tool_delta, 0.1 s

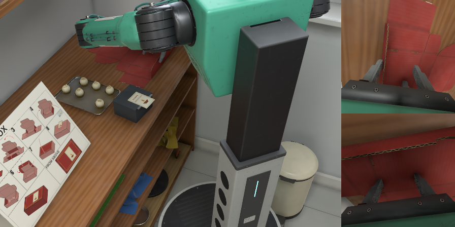R -82 1164 1691, -20 98 9, -39 0 -92, 75. L -85 1116 1544, -24 97 9, -88 -26 39, 72. Base. Camera 1999, 0 69 72, 100 1 0

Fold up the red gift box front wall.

R506500512500501500501 L499521515494501500499 B500500500
